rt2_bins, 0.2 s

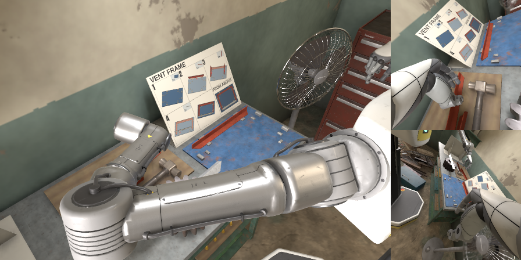R 345 -431 264, 0 0 -100, 31 95 0, 31, tips 13 18 134, 16 83 136, 7 47 80, -11 44 71. L 558 391 127, 0 -1 -100, -84 54 0, 29, tips 15 -28 134, 25 -73 135, 7 -73 135, -11 -43 71. Base. Camera -77 603 834, 63 -38 -68, -52 -86 0

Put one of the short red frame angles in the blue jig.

0 128 128 128 128 128 128 177 128 128 128 128 128 128 128 128 128 128 128 128 120 171 122 129 127 180 183 128 128 128 128 128 128 128 128 128 128 128 128 128 128 128
